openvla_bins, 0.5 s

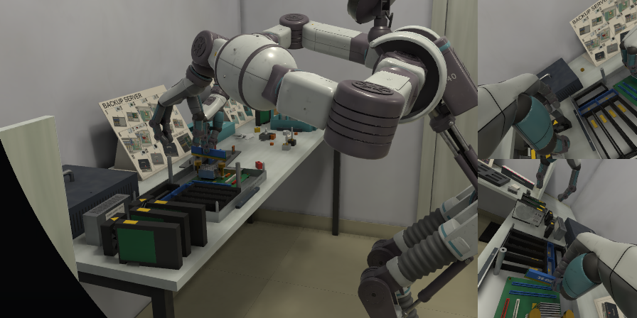R -97 -37 1550, -2 98 20, -67 14 -73, 0, tips 21 48 152, 25 68 155, 9 55 79. L -149 -54 1266, 3 96 29, 92 9 -39, 63, tips 22 -17 153, 30 -99 154, 6 -100 154. Base. Camera 1325, -4 -96 -29

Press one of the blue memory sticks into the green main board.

127 176 124 127 107 122 0 128 128 128 128 128 128 128 129 127 128 128 128 128 128 128 134 128 128 128 128 128 128 128 128 128 128 128 128
